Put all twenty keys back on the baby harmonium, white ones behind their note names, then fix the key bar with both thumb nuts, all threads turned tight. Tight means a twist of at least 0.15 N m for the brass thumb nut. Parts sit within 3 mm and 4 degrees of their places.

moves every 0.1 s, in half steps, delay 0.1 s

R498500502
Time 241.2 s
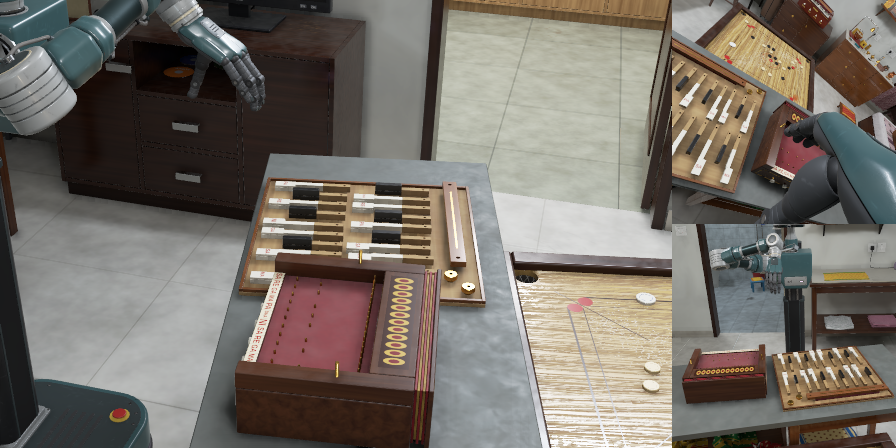C530 R455650624500600500597500477096t515488623i521606624m504606625r487607622l472604602e396623557

hold
Ri501500500r500489501l500498501
Ri502500500m501500500r500458494l502476507
Rm502500500r502436467l506446496
Rm502500500r503449447l507439468
Ri501500500r502476456l504462454
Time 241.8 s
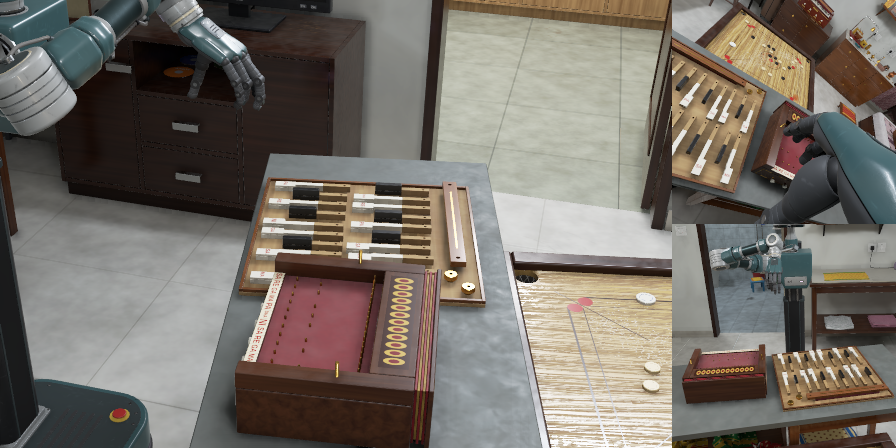C530 R455650624500600500597500477096t515488623i523605624m505606625r488551603l476564606e396623557

Rl502488463
Rl500500483
Rr500501495l501500494
R499492504r500500498
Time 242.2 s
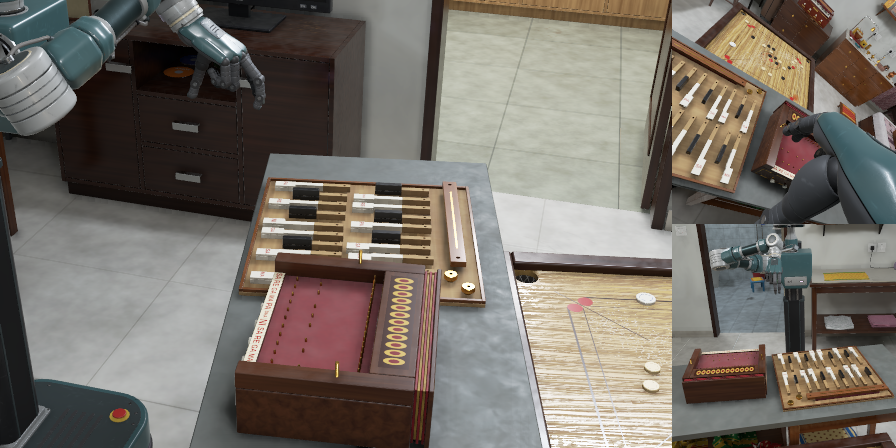C530 R455650624500600500597500477096t515488623i524605624m506606625r490539570l478539561e396623557

R499478504r500500498e500482500
R496462503r500500498e498466498
R496454503r500500498e498458498
R498458502e498462498
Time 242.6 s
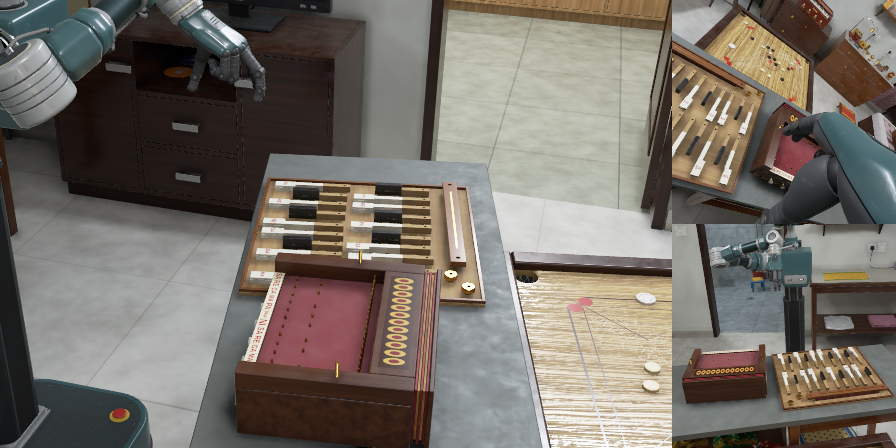C530 R455645624500600500597500477096t515488623i524605624m506606625r490540567l479539559e396617558

R499470504e500468498
R498486502
R498498502
Rr500501500
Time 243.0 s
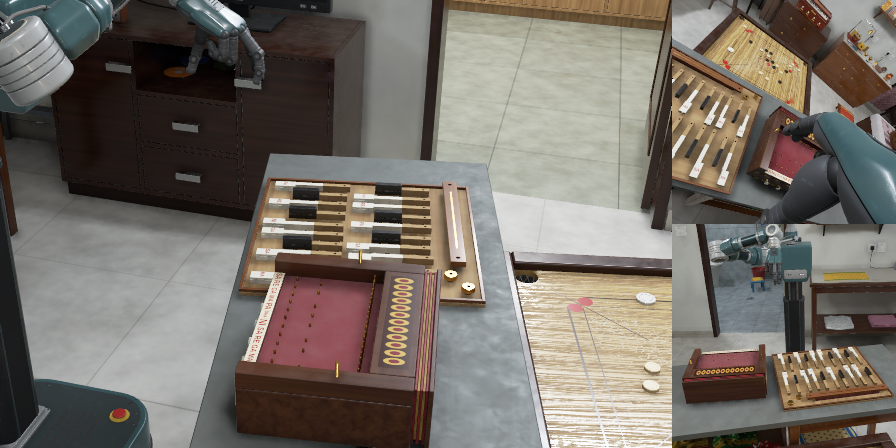C530 R455640624500600500597500477096t515488623i524605624m506606625r490540566l479539559e396613557

hold
hold
B501500501
B506500506
B515499516
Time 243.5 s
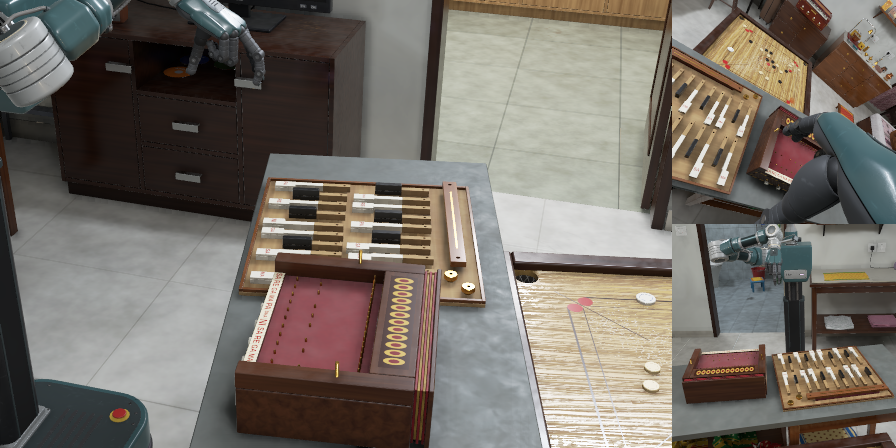C530 R455640625500600500597500477096t515488623i524605624m506606625r490540566l479539559e397613558

B525498527
B534498537
B542498544
B547498549
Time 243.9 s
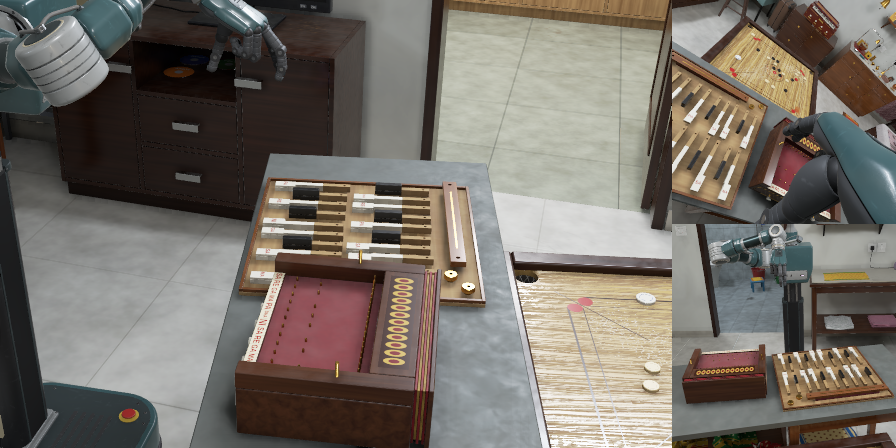C530 R469640631500600500599500485096t515488623i524605624m506606625r490540566l479539559e421613560

B549498552
B549498552
B547498551
B544498547
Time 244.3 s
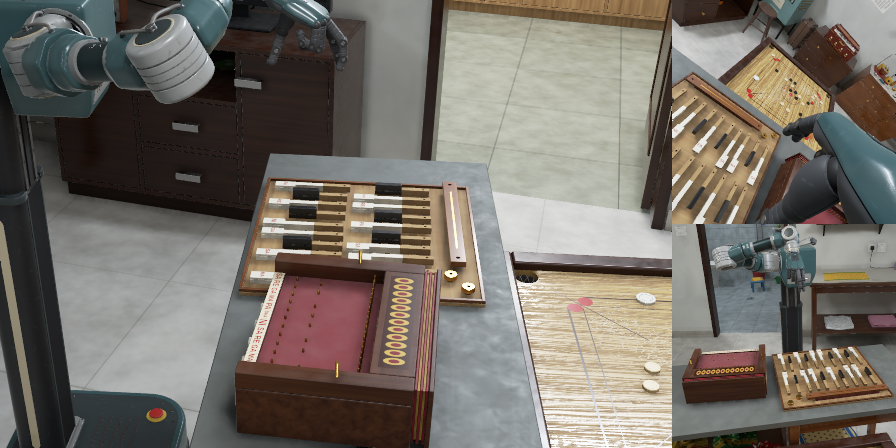C530 R494640646500600500600500501096t515488623i524605624m506606625r490540566l479539559e457613569

B538499541
B530499532
B521499522
B511499512
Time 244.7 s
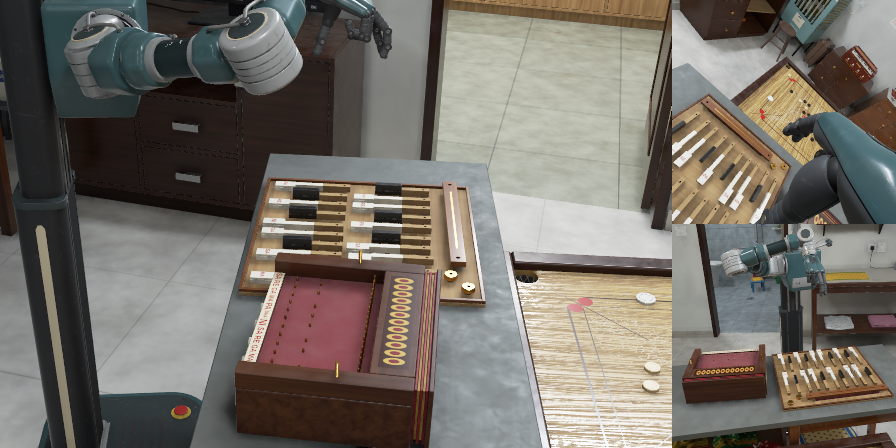C530 R510640660500600500599500512096t515488623i524605624m506606625r490540566l479539559e479612577

hold
hold
hold
hold
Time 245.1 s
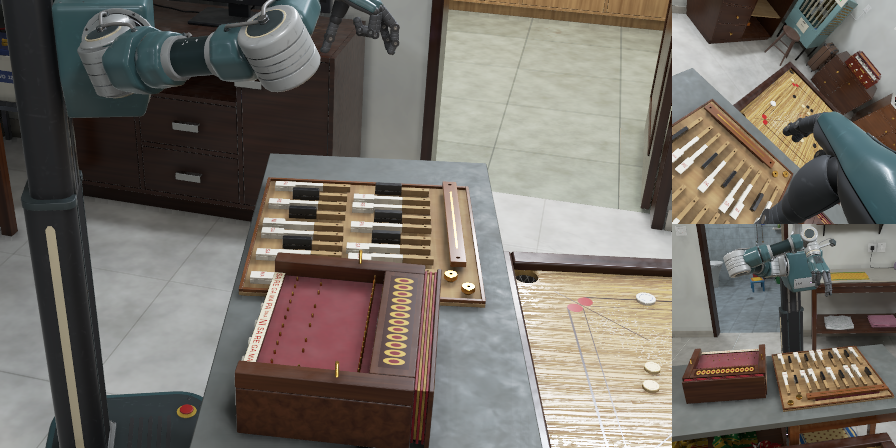C530 R511639661500600500599500513096t515488623i524605624m506606625r490540566l479539559e480613577

hold
hold
hold
hold
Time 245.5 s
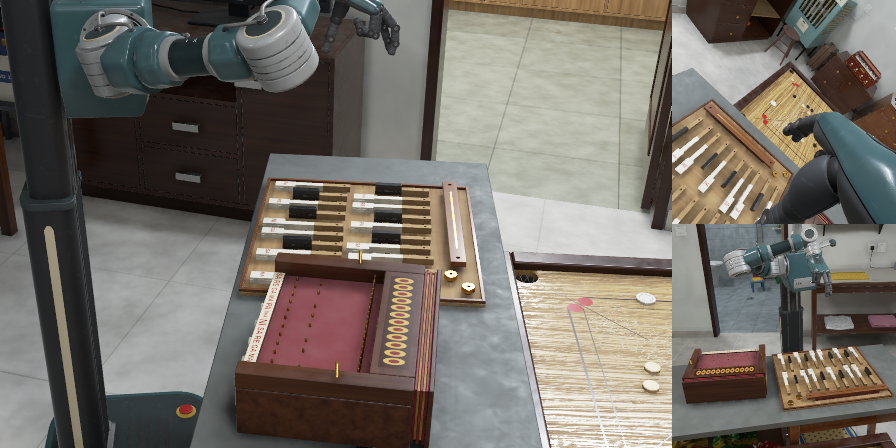C530 R512640662500600500599500513096t515488623i524605624m506606625r490540566l479539559e480613578

hold
R496500503
R495504505503500504500
R489510508506500509500
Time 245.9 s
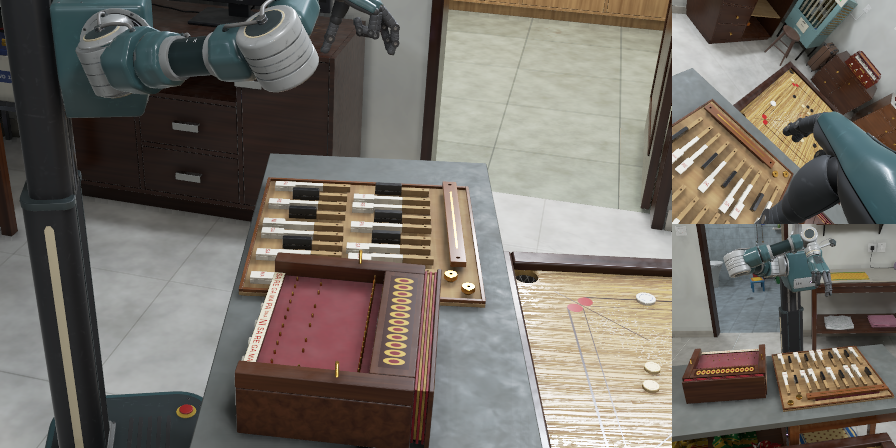C530 R511640662499600501599501513096t515488623i524605624m506606625r490540566l479539559e480613578

R484512511508500513500
R478516516511500516500e499510492
R471520519514500520500e496508490
R465520522516500526500e496510487
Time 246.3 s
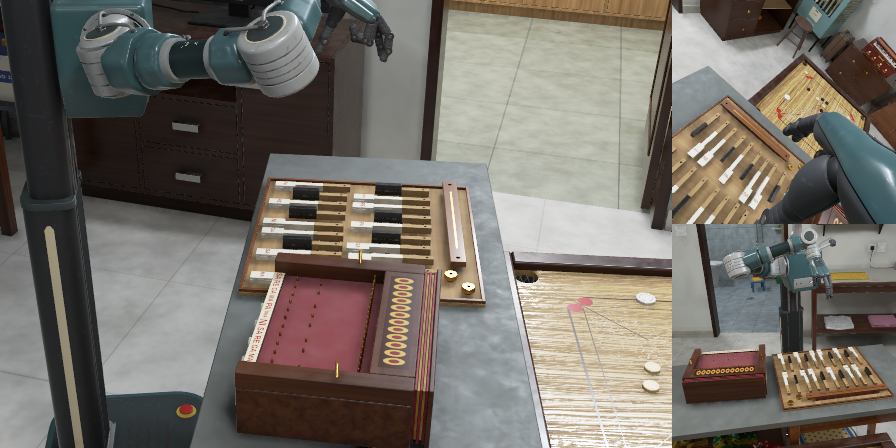C530 R507644665487599508598512514096t515488623i524605624m506606625r490540566l479539559e480615577

R459520523521502529500e498520488
R456520526524504534500e498524486
R450518529525504540500e496520487
R444512532528506544500e496522487
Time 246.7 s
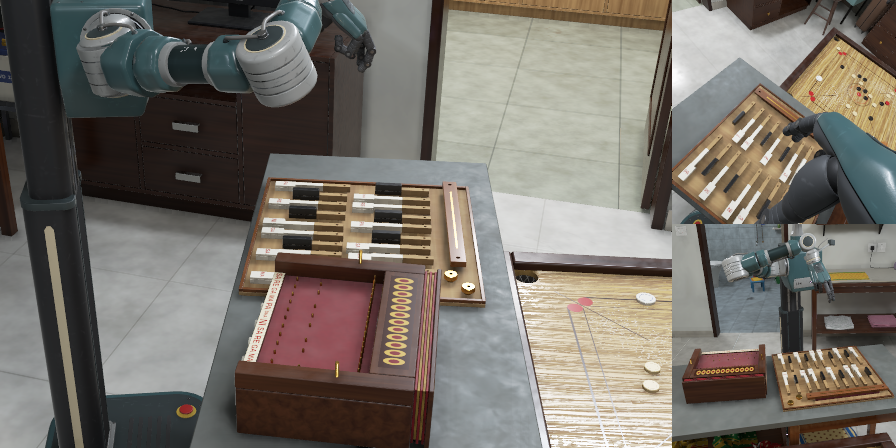C530 R497648670463590524593534515096t515488623i524605624m506606625r490540566l479539559e480618575

R441504532528508548500e495524485
R439498533529510554500e495528485
R441488532532514559500e493530485
R443476534533518563500e491528481
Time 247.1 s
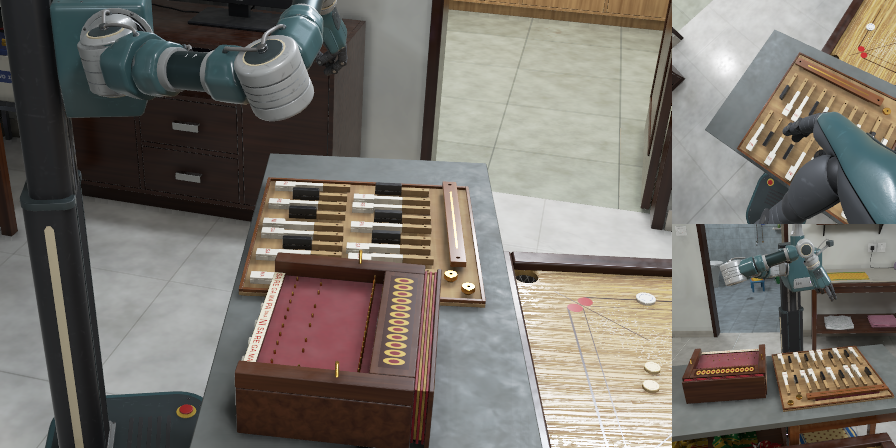C530 R483646678436562545575564519096t515488623i524605624m506606625r490540566l479539559e479624572

R446464531532520568500e488524480
R454454528531522574500e489528482
R466446526530524580500e489534482
R481436521528528584500e486534480
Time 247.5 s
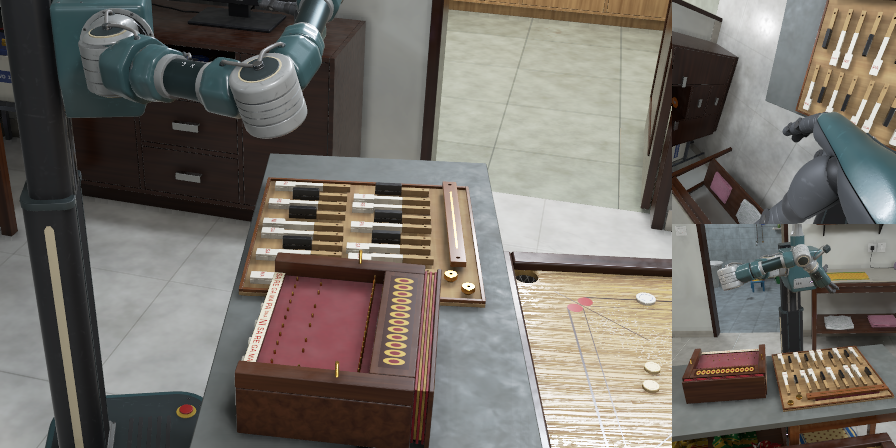C530 R473635684425510566536589527096t515488623i524605624m506606625r490540566l479539559e477629568

R499430516527530587500
R516430510525530591500e485530480
R535434504522530596500e483528481
R554440497521530600500e480530479
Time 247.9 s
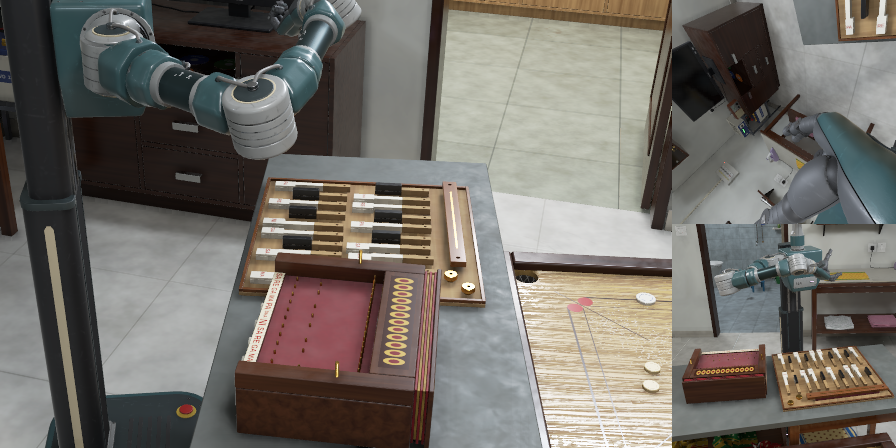C530 R477618687455455577481589541096t515488623i524605624m506606625r490540566l479539559e474635564

R571450488520528604500e478532477
R586466481516528607500e478530479
R595484476514526607500e476530478
R600504469514526609500e474530478
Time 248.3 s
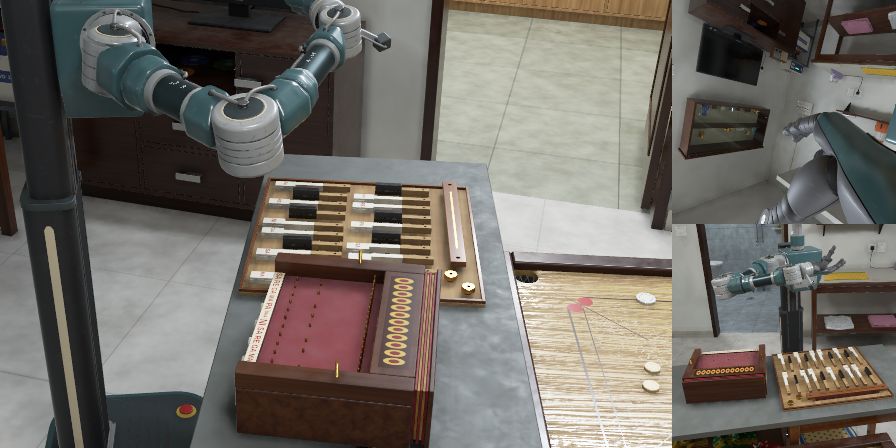C530 R498609683517435574435549558096t515488623i524605624m506606625r490540566l479539559e469641560

R602522465515524611500e474524480
R597536463514518617500e477520482
R587538465517512623500e479516483
R572540468519508627500e481510485
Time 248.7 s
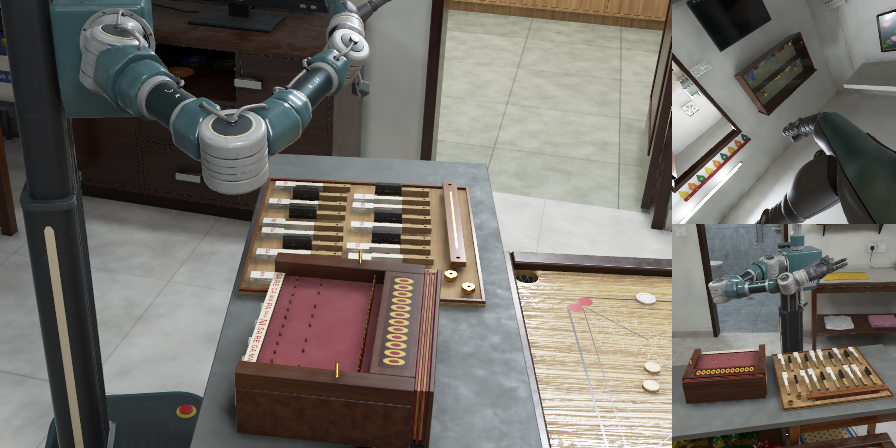C530 R521617675571470564430480569096t515488623i524605624m506606625r490540566l479539559e465645556

R554546471521506626500e481508485
R536554474523504626500
R523560478525502624500
R512566488524502620500
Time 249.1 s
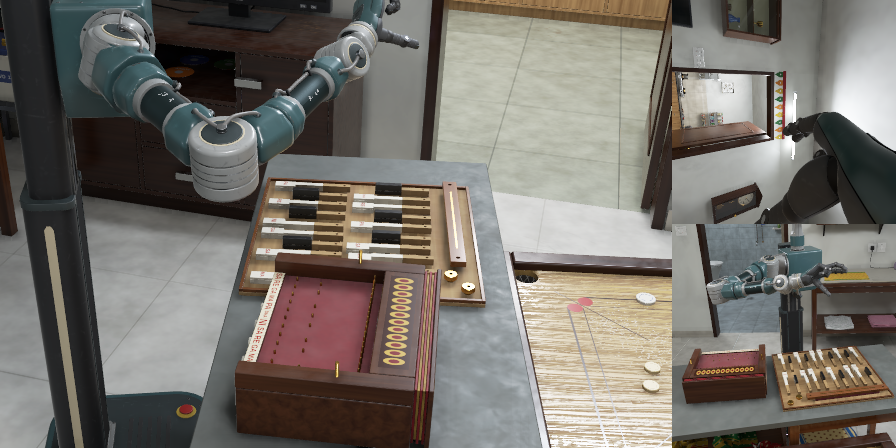C530 R531631669571532562480424562096t515488623i524605624m506606625r490540566l479539559e462646554

R506576499520502616500
R498584512513500613500e512512512
R487584520508498610500e520520521
R473580521500498597500
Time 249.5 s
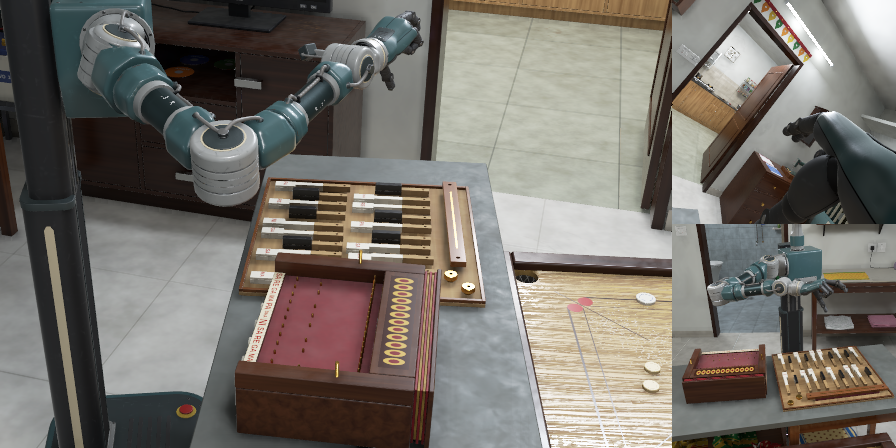C530 R530650671525569567546430555096t515488623i524605624m506606625r490540566l479539559e464649556

R464570504485496569500
R462560482469490536500
R463554462457484507500
R467548449452480494500
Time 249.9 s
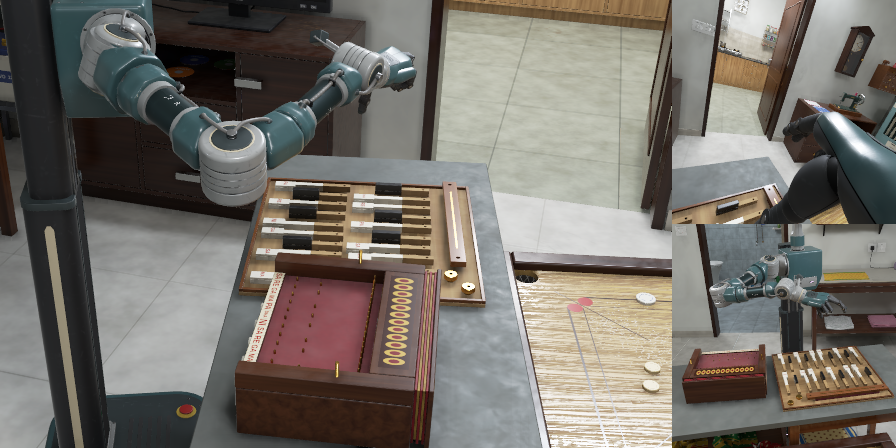C530 R522664667497585552561460569096t515488623i524605624m506606625r490540566l479539559e465648557

R470542444454478490500e488490488
R475536445458478489500e488496490
R475530449462480492500
R476524453466482493500
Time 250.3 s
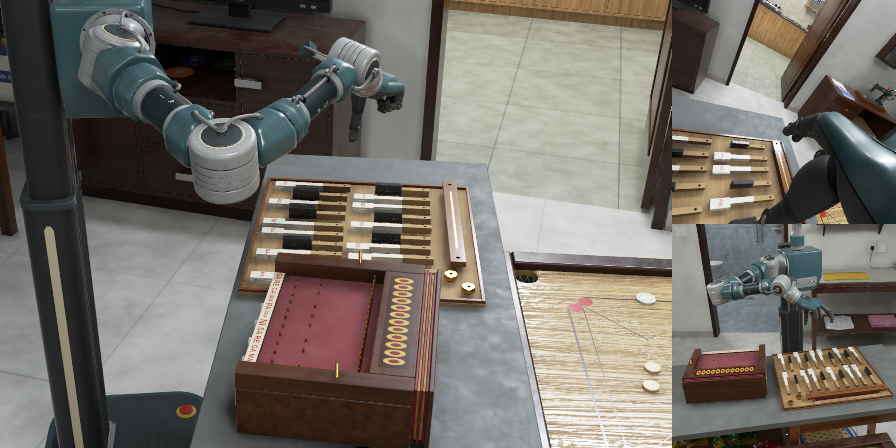C530 R516673653498597523547480586096t515488623i524605624m506606625r490540566l479539559e462646554

R479518459473484494500
R484514464477486498500
R485510470480488499500
R488508476484492499500
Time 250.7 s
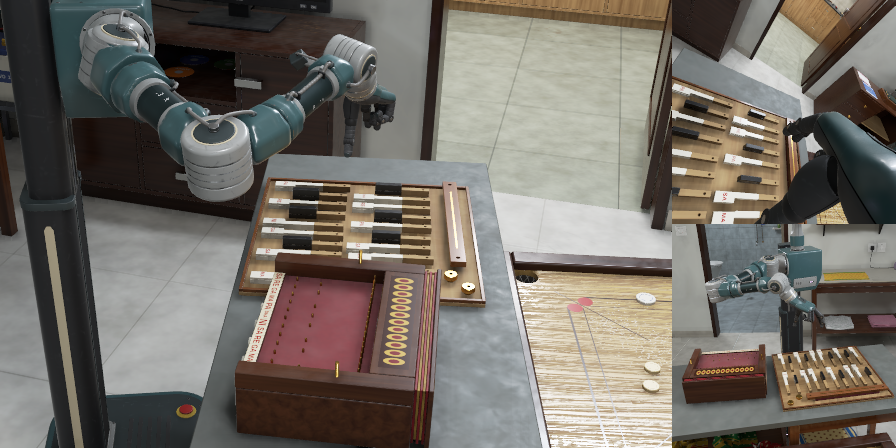C530 R513677644499600505537495593096t515488623i524605624m506606625r490540566l479539559e460645553

R491504483489494498500
R492502491494496499500
hold
hold
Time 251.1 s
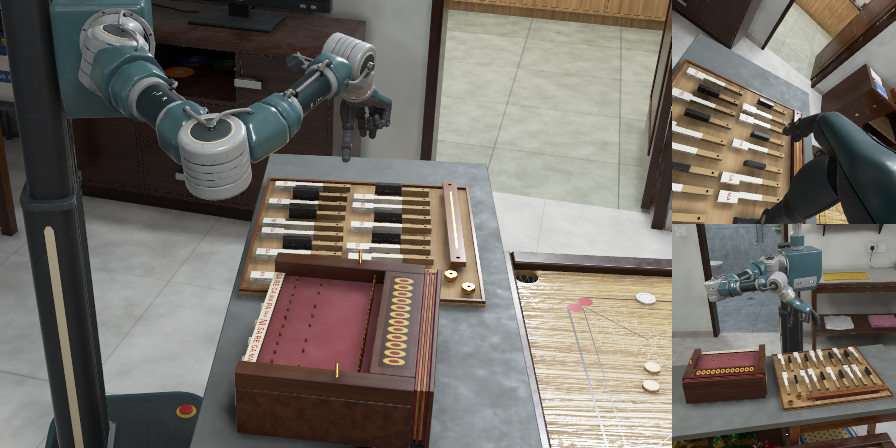C530 R512678641500600500534500594096t515488623i524605624m506606625r490540566l479539559e460644552

hold
hold
hold
R495498505
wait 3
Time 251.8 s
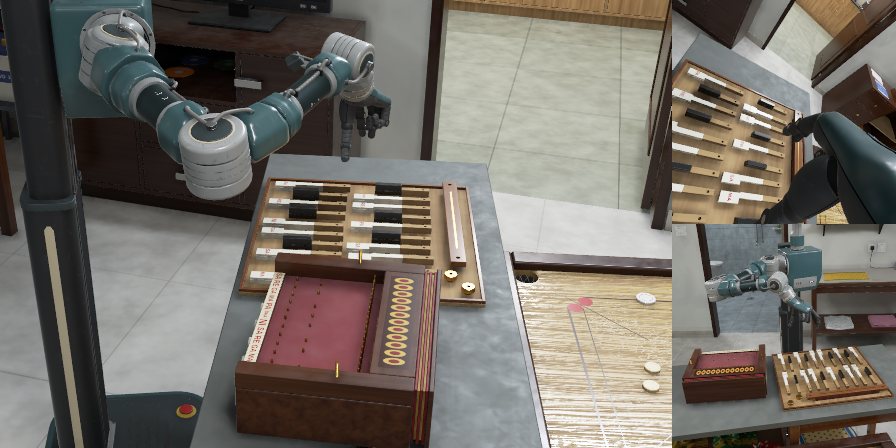C530 R512677642500600500534500594096t515488623i524605624m506606625r490540566l479539559e460644552

R488500535500494500500t500504501i500493501m500496500
R477500569500490500500t500509501i500488501m500491500
R471500594500488500500t500511501i500486501m500488500
R469498603500486500500t500513500i500488500m500488500
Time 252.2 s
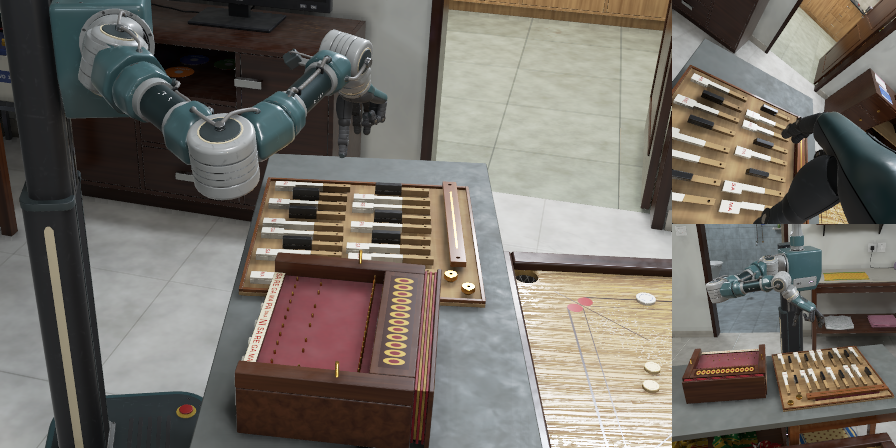C530 R509678651500600500530500596089t515494624i524596626m506600625r490540566l479539559e467646558

R467498605500484500500t500512500i500489500m500488500
R467498605500484500500t500513500i500489500m500488500
R465498605500486500500t500514500i500489500m500488500e555504572
R465500605500486500500t500512500i500488500m500488500e551500577
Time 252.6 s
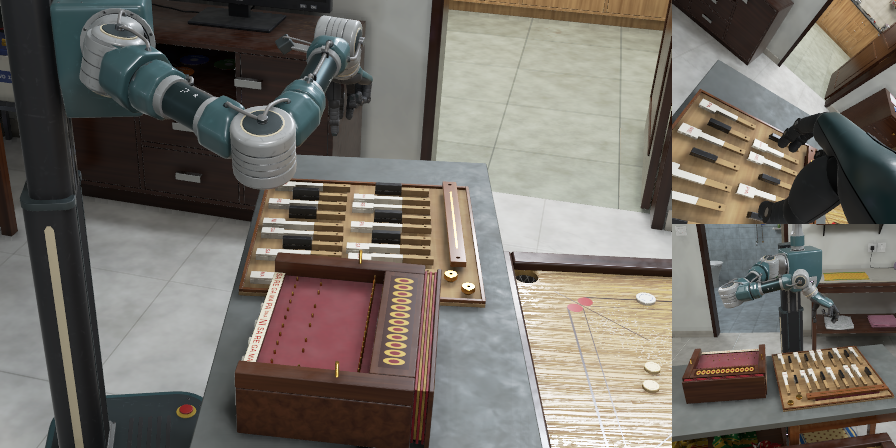C530 R502677673499600500518500598059t515509624i524581626m506585625r490540566l479539559e480648574

R467498605500484498500t500510500i500488500m500488500e549498585
R465500605502484500500t500509500i500489500m500488500
R465500605502486500500t500509500i500494500m500489500
R467506603500486500500t500508500i500496500m500495500
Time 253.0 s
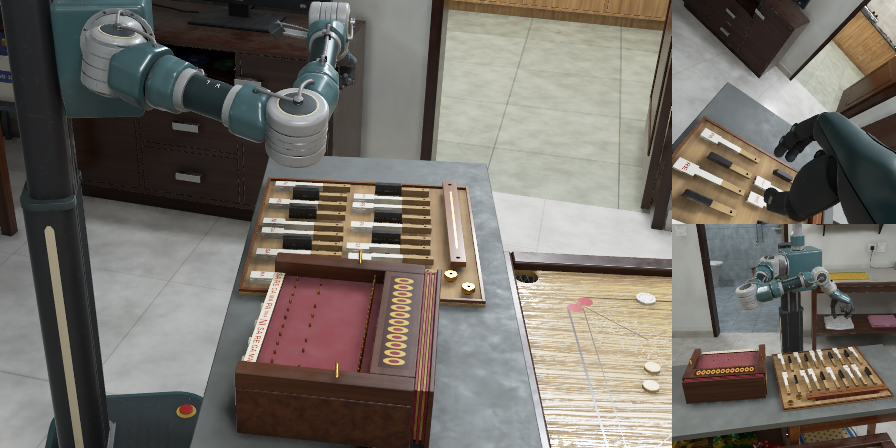C530 R495678695499600500507500600031t515522624i524567626m506570625r490540566l479539559e490648594

R469524594500486498500t500503500m500497500
R471550582500486500500t500499500
R481576556502492500500t500504499i500497499m500496499r500500499l500500499
R489596528t500502500i500500499m500499500r500499500l500501500e491548518
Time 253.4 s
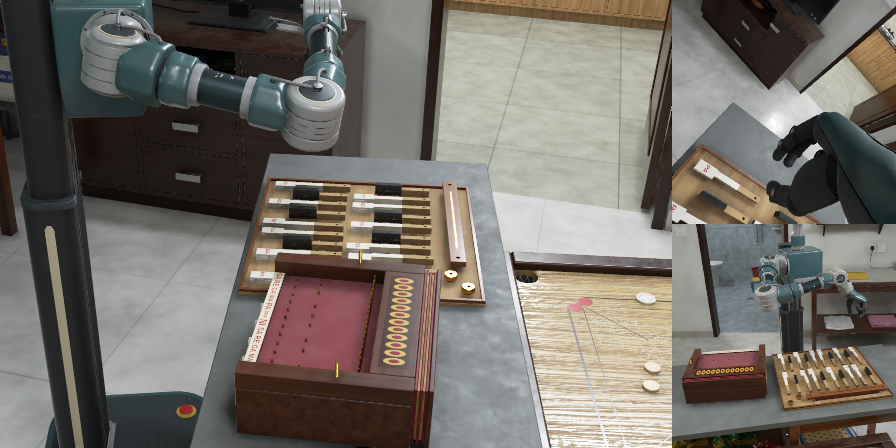C530 R489685713499600499497501600023t515527624i524565626m506565625r490540566l479539559e492653610

R493606509r500499500
R496606503i500502500r500500501l500500501
R498604500r500501500
R498598500500500498500
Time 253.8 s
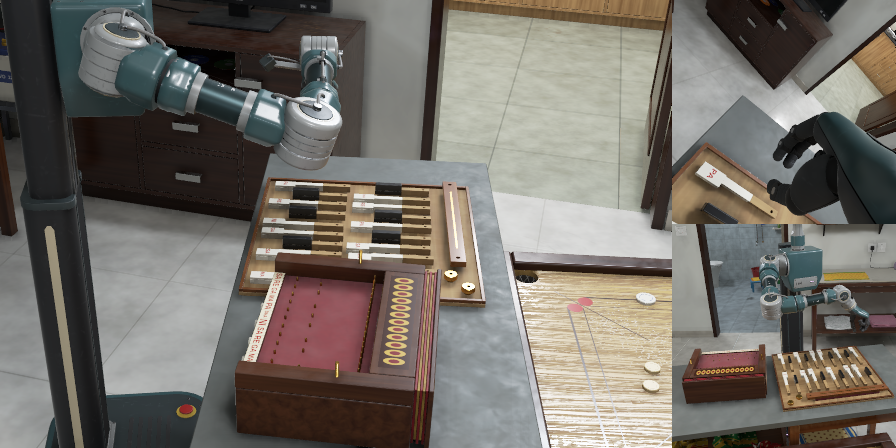C530 R488707716500600500497500600021t515529624i524565625m506564625r490540566l479539560e489665609

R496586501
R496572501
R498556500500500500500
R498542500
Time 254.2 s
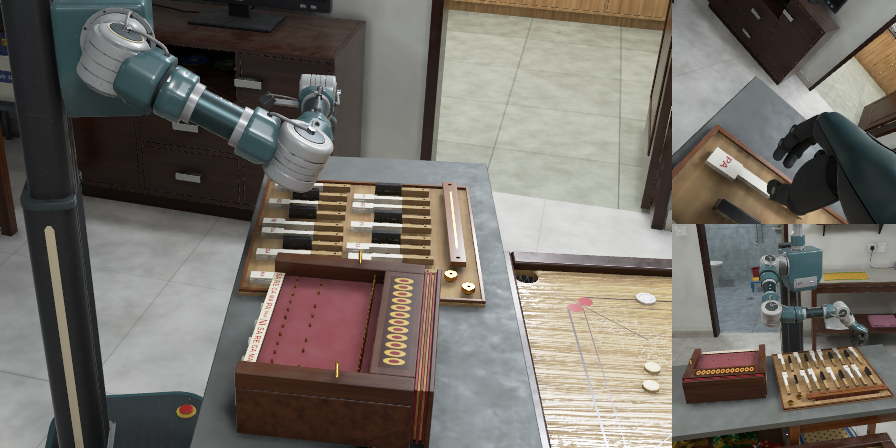C530 R488724716500600500497500600021t515529624i524565625m506564625r490541566l479539560e485673610

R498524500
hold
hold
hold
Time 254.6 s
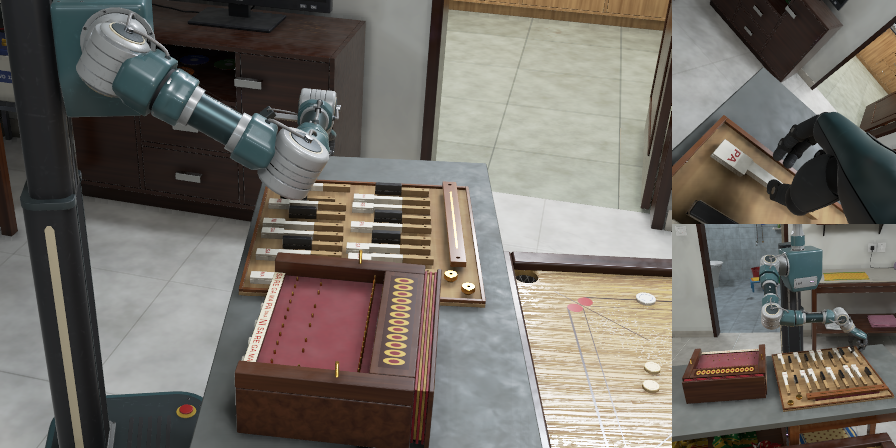C530 R488729716500600500497500600021t515529624i524565625m506564625r490541566l479539560e485674610

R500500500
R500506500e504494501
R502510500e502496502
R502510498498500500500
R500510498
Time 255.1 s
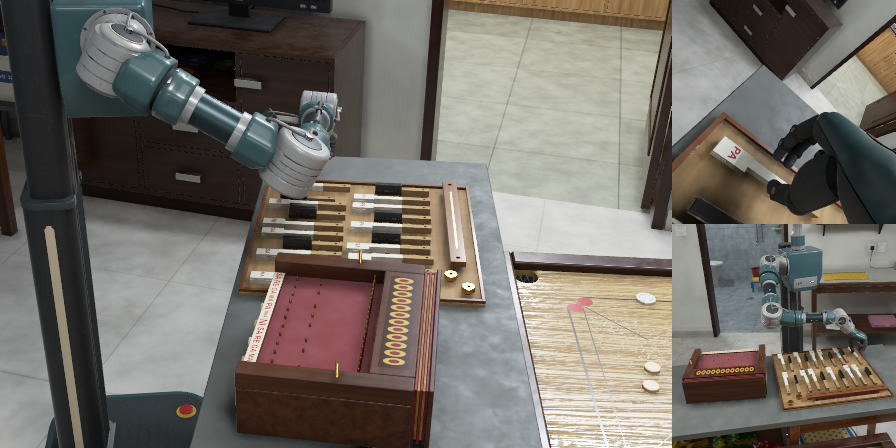C530 R489730715500600500497500600021t515529624i524565625m506564625r490541566l479539560e485674610

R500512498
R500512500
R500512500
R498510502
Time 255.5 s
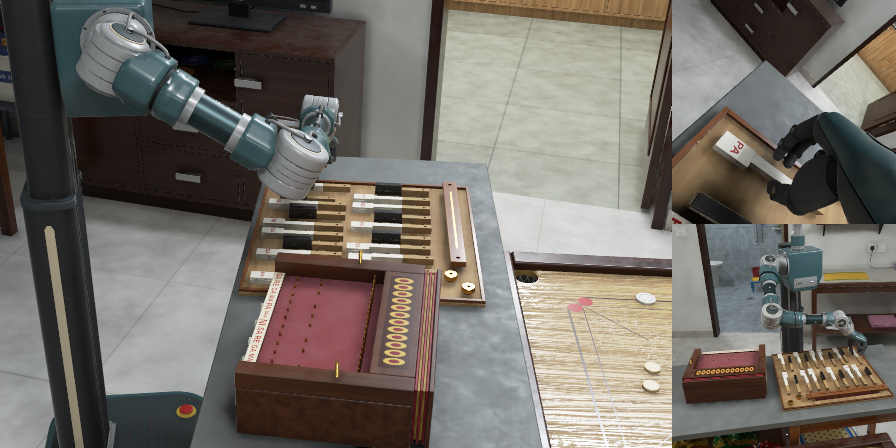C530 R489733715499600499497501600021t515529624i524565625m506564625r490541566l479539560e484675610

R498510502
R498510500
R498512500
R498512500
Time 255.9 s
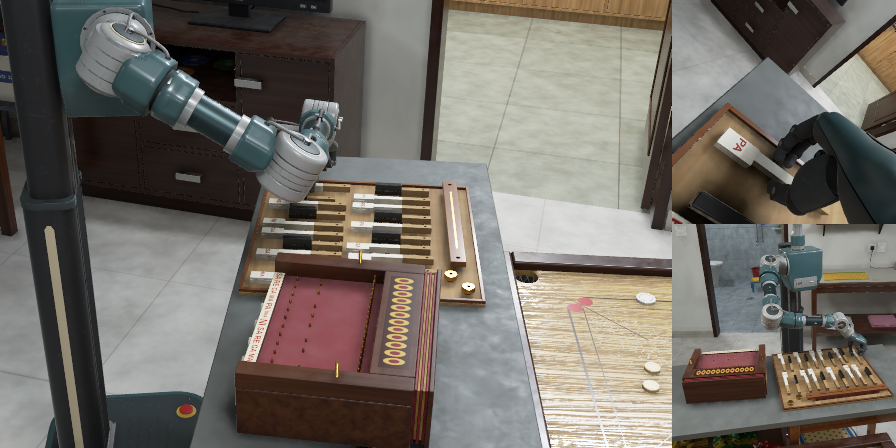C530 R490735715500600499497501600021t515529624i524565625m506564625r490541566l479539560e484676610

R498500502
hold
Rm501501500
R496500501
